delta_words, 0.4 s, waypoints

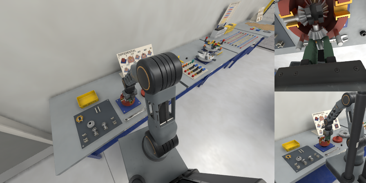R -53 592 412, 0 100 0, 82 0 57, 17. Base. Camera 1564, 0 77 63, 100 0 0

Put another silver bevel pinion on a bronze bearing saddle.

R down 14 tipaway 0 close 17 B500500500
